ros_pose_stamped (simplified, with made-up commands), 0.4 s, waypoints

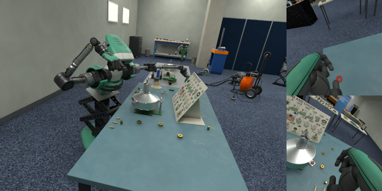R 421 -306 316, 14 13 -98, 97 19 16, 15, tips 17 26 106, 17 68 107, 7 43 74, -10 40 66, -21 39 59. L 648 613 57, 17 -26 -95, -81 -59 1, 16, tips 17 -25 106, 17 -69 108, 6 -44 74, -10 -40 66, -22 -39 60. Base. Camera 1147 -1126 598, -49 79 -37, 83 55 8
right_pose: {position: {x: 0.4208, y: -0.3060, z: 0.3158}, orientation: {x: 0.628, y: 0.773, z: 0.093, w: 0.013}}
right_gripper: {position: 0.0150}
right_thumb: {thumb_x: 0.0168, thumb_y: 0.0257, thumb_z: 0.1064}
right_index: {index_x: 0.0172, index_y: 0.0682, index_z: 0.1075}
right_middle: {middle_x: 0.0066, middle_y: 0.0433, middle_z: 0.0744}
right_ring: {ring_x: -0.0099, ring_y: 0.0400, ring_z: 0.0658}
right_little: {little_x: -0.0212, little_y: 0.0393, little_z: 0.0592}
left_pose: {position: {x: 0.6478, y: 0.6132, z: 0.0569}, orientation: {x: 0.881, y: -0.446, z: 0.136, w: 0.076}}
left_gripper: {position: 0.0158}
left_thumb: {thumb_x: 0.0171, thumb_y: -0.0255, thumb_z: 0.1060}
left_index: {index_x: 0.0170, index_y: -0.0687, index_z: 0.1076}
left_middle: {middle_x: 0.0064, middle_y: -0.0438, middle_z: 0.0739}
left_ring: {ring_x: -0.0095, ring_y: -0.0397, ring_z: 0.0661}
left_little: {little_x: -0.0217, little_y: -0.0394, little_z: 0.0598}
base: {forward: 0.0000, left: 0.0000, turn_left: 0.000}

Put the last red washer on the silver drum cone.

right_pose: {position: {x: 0.4208, y: -0.3061, z: 0.3158}, orientation: {x: 0.628, y: 0.773, z: 0.093, w: 0.013}}
right_gripper: {position: 0.0152}
right_thumb: {thumb_x: 0.0168, thumb_y: 0.0253, thumb_z: 0.1066}
right_index: {index_x: 0.0172, index_y: 0.0684, index_z: 0.1076}
right_middle: {middle_x: 0.0066, middle_y: 0.0433, middle_z: 0.0745}
right_ring: {ring_x: -0.0101, ring_y: 0.0403, ring_z: 0.0655}
right_little: {little_x: -0.0209, little_y: 0.0392, little_z: 0.0591}
left_pose: {position: {x: 0.6478, y: 0.6119, z: 0.0252}, orientation: {x: 0.882, y: -0.445, z: 0.136, w: 0.075}}
left_gripper: {position: 0.0157}
left_thumb: {thumb_x: 0.0169, thumb_y: -0.0256, thumb_z: 0.1063}
left_index: {index_x: 0.0167, index_y: -0.0687, index_z: 0.1080}
left_middle: {middle_x: 0.0064, middle_y: -0.0438, middle_z: 0.0741}
left_little: {little_x: -0.0216, little_y: -0.0394, little_z: 0.0599}
